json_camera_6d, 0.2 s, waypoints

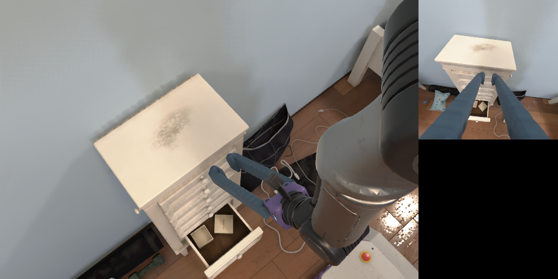R 47 78 1010, -39 -18 90, 79 -57 23, 30. Camera 1912, -5 -43 -90
{"arm": {"position": [0.047, 0.078, 1.010], "rotation": [-0.476, -0.798, -0.370, 0.787, -0.574, 0.227], "gripper": 0.030}}

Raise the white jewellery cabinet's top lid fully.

{"arm": {"position": [0.032, 0.060, 1.009], "rotation": [-0.478, -0.797, -0.369, 0.784, -0.577, 0.231], "gripper": 0.030}}
